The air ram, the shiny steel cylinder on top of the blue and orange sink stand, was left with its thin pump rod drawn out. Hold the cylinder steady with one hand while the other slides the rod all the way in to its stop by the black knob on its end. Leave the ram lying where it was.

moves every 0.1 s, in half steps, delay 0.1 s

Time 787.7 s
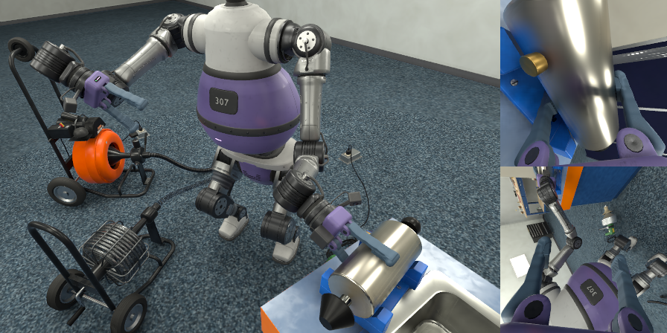C536 R430583419578561487449574544100e380593493 L553625336564534431523406475091e539636446

hold
hold
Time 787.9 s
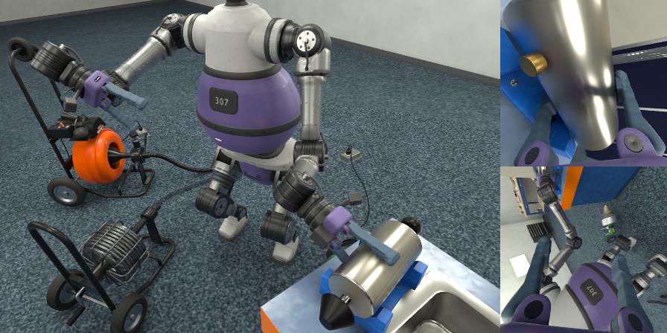C536 R430583419578561486449574544100e380593493 L553625336564534431523406475100e539635446

hold
L492498509
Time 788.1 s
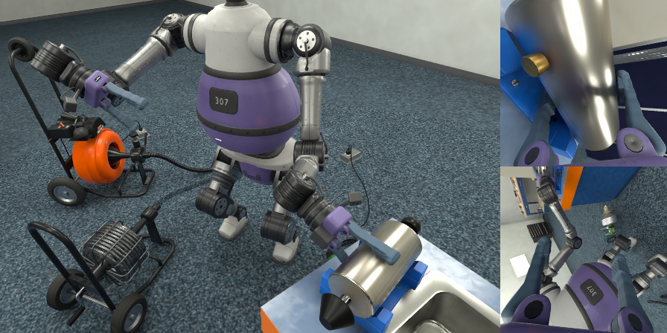C536 R430583419578561487449574544100e380593493 L553626336564534431523406475100e539636446

L480486521
L466476535
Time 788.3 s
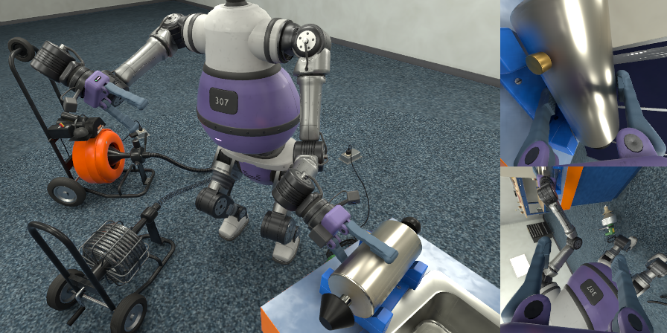C536 R430583419578561487449574544100e380593493 L552625337564534431523406475100e539636446

L455470549
L450462557
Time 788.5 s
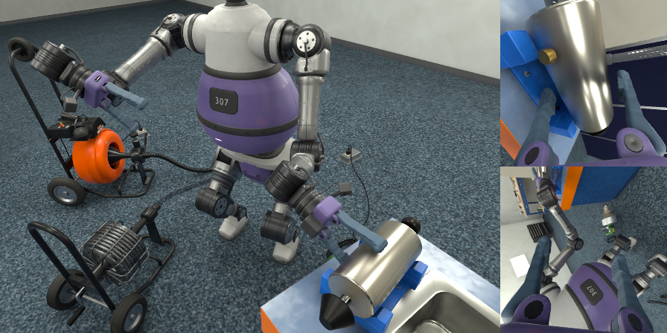C536 R430583419578561487449574544100e380593493 L546621343564534431523406475100e536637449

L448456554
L456454545
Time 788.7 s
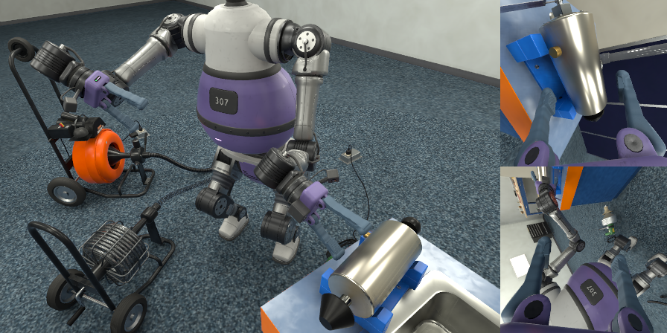C536 R430583419578561487449574544100e380593493 L540616350563534431523406475100e532638451

L470458532
L483472519
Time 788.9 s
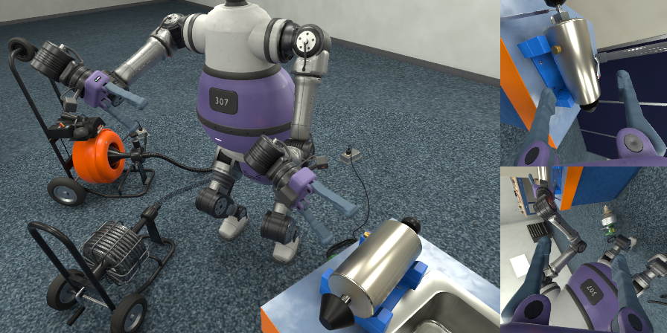C536 R430583419578561487449574544100e380593493 L537611353564534431523406475100e530638452

L493488507
hold
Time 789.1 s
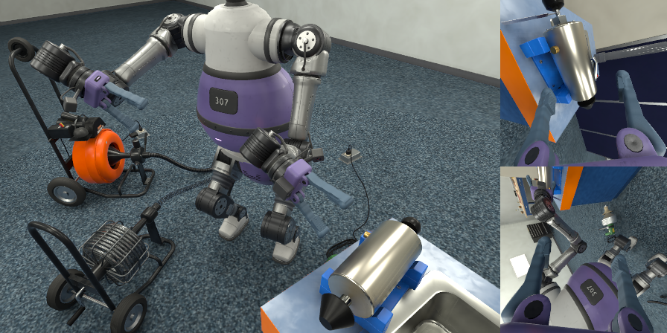C536 R430583419578561487449574544100e380593493 L536610355564534431523406475100e529638452

hold
hold
hold
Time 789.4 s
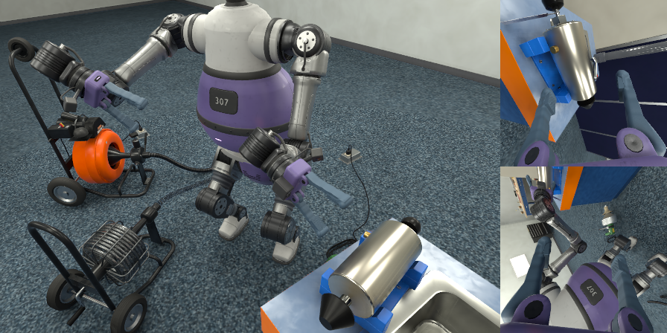C536 R430583419578561487449574544100e380593493 L536610354564534431523406475100e529637452

hold
hold
L500500498
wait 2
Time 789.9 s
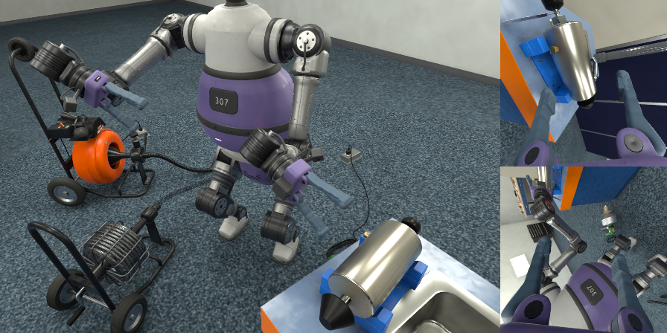C536 R430583419578561487449574544100e380593493 L536610354564534431523406475100e529637451

hold
hold
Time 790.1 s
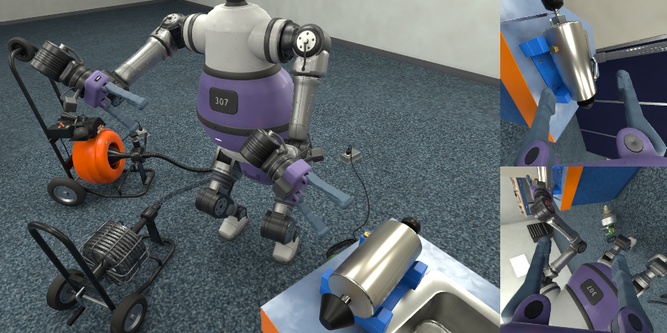C536 R430583419578561487449574544100e380593493 L536610354564534431523406475100e529637451

hold
hold
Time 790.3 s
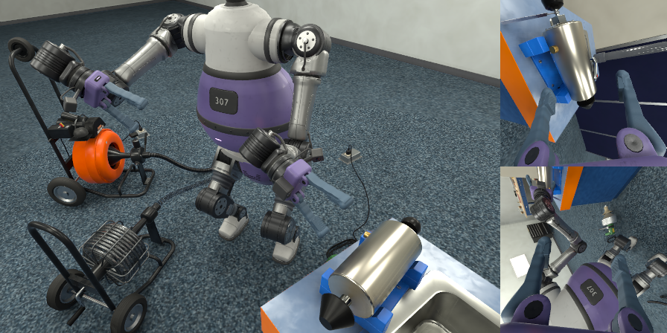C536 R430583419578561487449574544100e380593493 L536610354564534431523406475100e529637451

hold
hold
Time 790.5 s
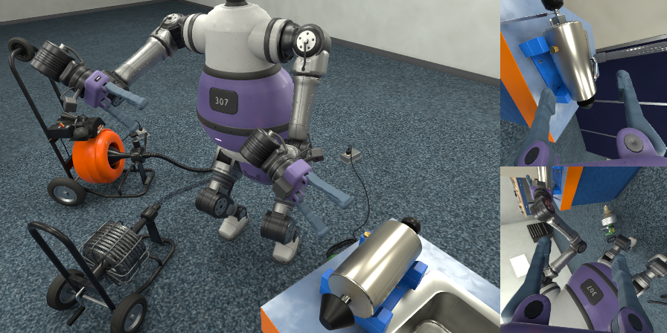C536 R430583419578561487449574544100e380593493 L536610354564534431523406475100e529637451

done
